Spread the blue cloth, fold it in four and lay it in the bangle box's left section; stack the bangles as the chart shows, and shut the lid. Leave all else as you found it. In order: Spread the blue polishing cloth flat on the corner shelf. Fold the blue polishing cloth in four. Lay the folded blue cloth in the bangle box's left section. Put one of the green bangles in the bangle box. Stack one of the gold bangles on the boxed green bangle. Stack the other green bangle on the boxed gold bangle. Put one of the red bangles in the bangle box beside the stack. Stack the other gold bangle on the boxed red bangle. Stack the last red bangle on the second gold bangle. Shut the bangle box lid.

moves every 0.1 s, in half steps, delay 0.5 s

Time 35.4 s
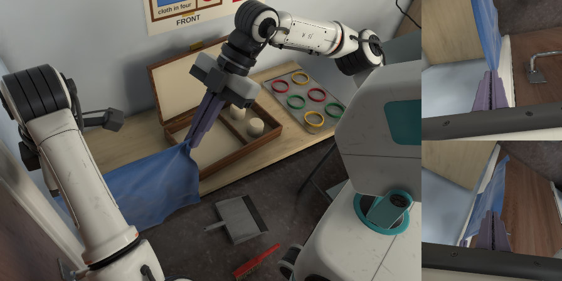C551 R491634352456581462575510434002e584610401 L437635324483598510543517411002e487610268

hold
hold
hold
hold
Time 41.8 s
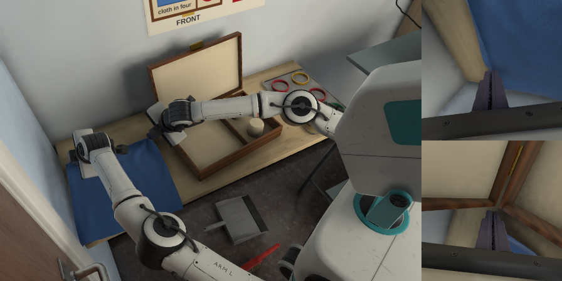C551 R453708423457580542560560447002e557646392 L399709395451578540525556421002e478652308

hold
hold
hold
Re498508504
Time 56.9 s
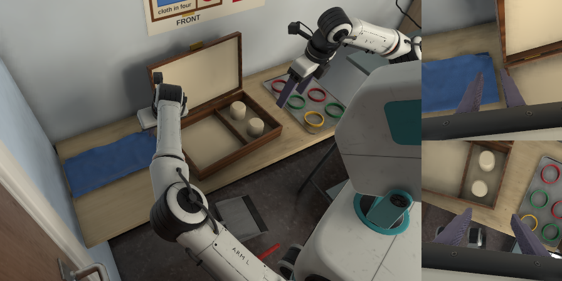C551 R562667424485598515573501568082e638633431 L460694414476589538589504546035e487633314

L477528516508500501500
L464548522511498501500
L460560527513498500500
L467556529513498500500
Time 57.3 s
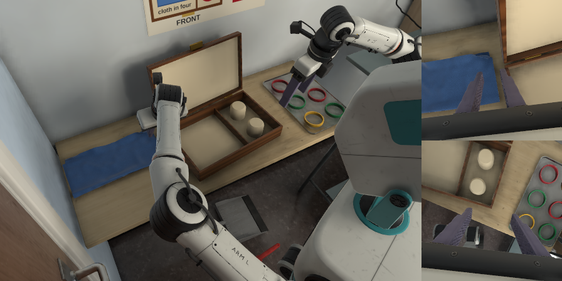C551 R563667425486598515572500569082e639633431 L460694414476589538588504546035e487633314

L479540528511500504500
L483522530511500507500
L480508532511500507500
L479502535513500507500
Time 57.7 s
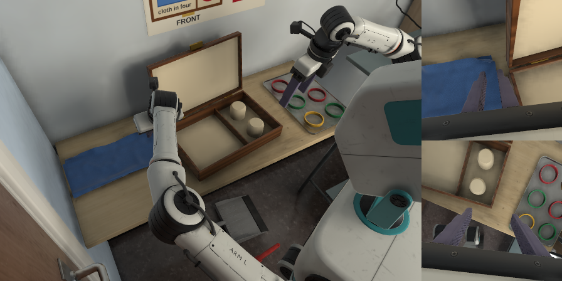C551 R563667425486598515572500569082e639633431 L455700417475587543588502547015e486638314

L481500536513500507500
L485484525511500507500
L496464511508500504500
L502448499
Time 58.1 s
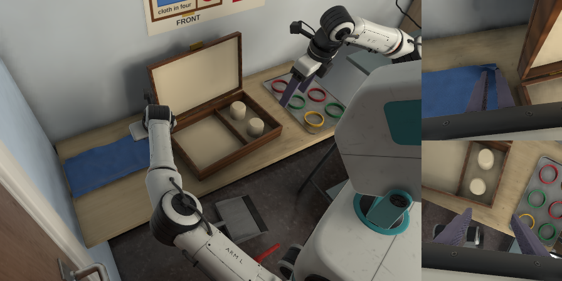C551 R563667425486598515572500569082e639633431 L450709423473583549588500548015e485646317

L504450492501500502520e500464490
L509462485496500498500
L518480475489498496500
L527488463481496492500
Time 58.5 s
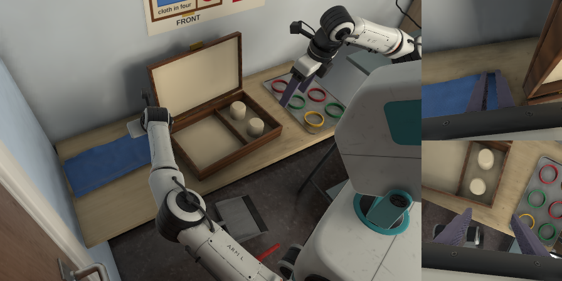C551 R563667425486598515572500569082e639633431 L446708430470577556588500548015e487649320

L535486454475496492500
L537484454475498492500
L531488459478498492500
L520494474485498494500
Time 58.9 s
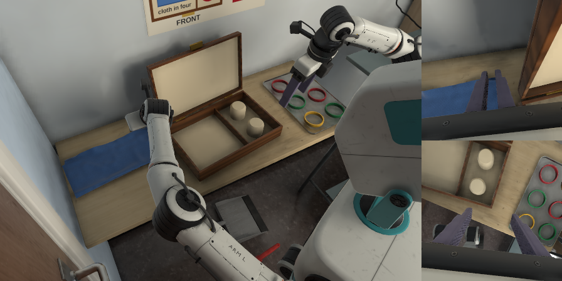C551 R563667425486598515572500569082e639633431 L447698429469576557588500548015e486642317

L507496489
hold
L500500500
hold
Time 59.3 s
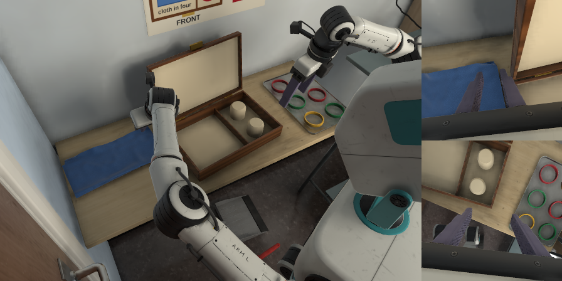C551 R563667425486598515572500569082e639633431 L454695420472586544587503550035e488636317

hold
L497510505500498500500
L495520509500496500500
L496526514500494500500
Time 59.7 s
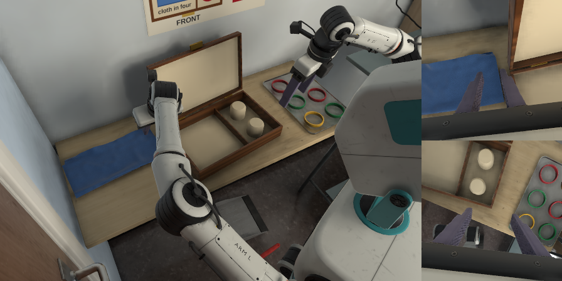C551 R563667425486598515572500569082e639633431 L456694416474589538586504550035e489635317

L493528513500494500500
L495534509500496500500
L498538504
R500500500 L500538500
L499536498
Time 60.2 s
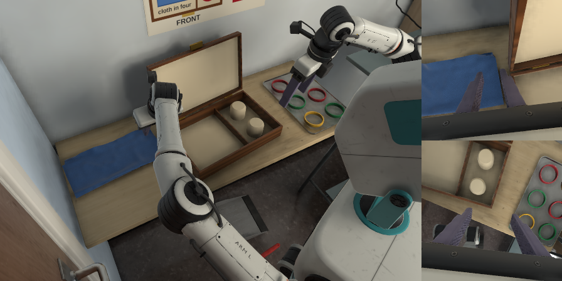C551 R563667425486598515572500569082e639633431 L455697417473589537585504552035e490637319

L500534500
L500528500500500500491
L500514500
L499506498498500501482
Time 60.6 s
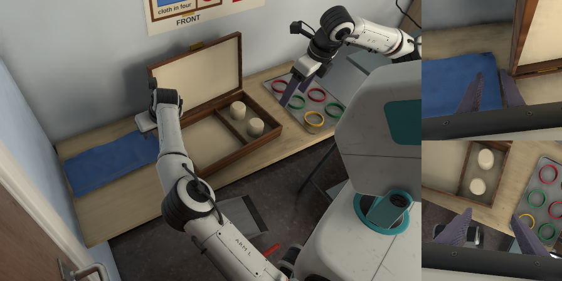C551 R563667425486598515572500569082e639633431 L455704419473589536584504554035e491641322

L496506498
L496506495499500498491
L492506494
L492506494500502500495
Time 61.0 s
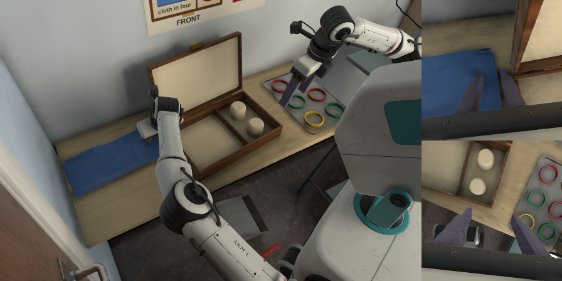C551 R563667425486598515572500569082e639633431 L455710419472589536584504554035e490644322

L491506492
L491506492499500498500
L489506493
L491506495
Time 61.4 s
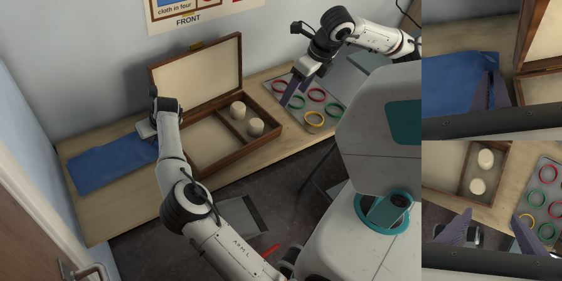C551 R563667425486598515572500569082e639633431 L454710419472589536584504554008e489644321

L493506495
L497506497
L506500501
L513492507
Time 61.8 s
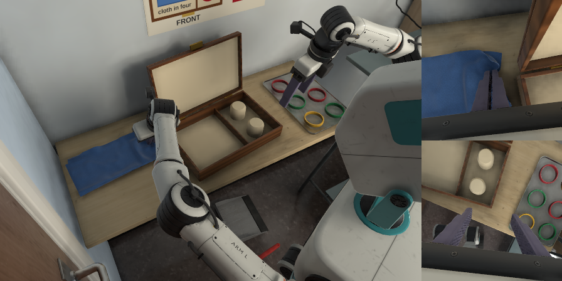C551 R563667425486598515572500569082e639633431 L452710417472589537584504553003e488644320

L521480514
L527470517
L525472515
L520478512
